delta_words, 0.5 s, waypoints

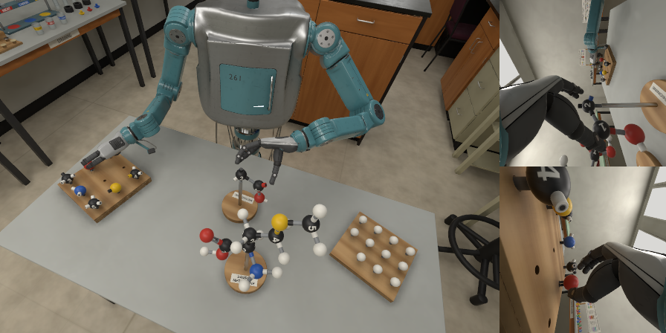R -509 710 595, -80 60 -5, -27 -44 -86, 43, tips 15 18 125, 23 75 126, 7 76 126. L 47 588 477, -50 58 -64, 87 34 -37, 96, tips 15 12 123, 24 -105 124, 7 -105 125. Base. Camera 779, 4 77 64, 100 -5 0

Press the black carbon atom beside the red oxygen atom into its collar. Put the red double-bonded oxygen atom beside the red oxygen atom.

R left 19 down 14 near 2 open 1t500500500m500499500 L left 10 down 14 near 15 tipleft 1t500501500i500500500m500500500 B500500500
